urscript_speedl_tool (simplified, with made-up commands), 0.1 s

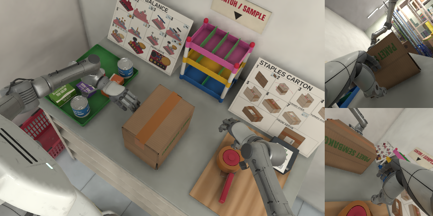R 327 1021 471, -6 97 24, -47 -25 85, 59, tips 12 13 134, 25 89 136, 6 88 135, -12 89 131. L -78 1112 639, 55 77 -33, -66 64 39, 60, tips 12 -13 134, 25 -88 135, 7 -89 135, -11 -89 131. Base. Camera 2024, 6 86 51, 100 -6 0

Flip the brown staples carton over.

right: speedl(in_tool([0.190, 0.011, -0.040, -0.27, 0.39, -0.69]), a=5)
right: rq_move(109)
right: set_thumb([0.000, 0.000, 0.000])
right: set_index([0.000, 0.000, 0.000])
right: set_middle([0.000, 0.000, 0.000])
right: set_ring([0.000, 0.000, 0.000])
left: speedl(in_tool([0.000, 0.000, 0.000, 0.00, 0.00, 0.00]), a=5)
left: rq_move(107)
left: set_thumb([0.000, 0.000, 0.000])
left: set_index([0.000, 0.000, 0.000])
left: set_middle([0.000, 0.000, 0.000])
left: set_ring([0.000, 0.000, 0.000])
set_base([0.000, 0.000, 0.00])
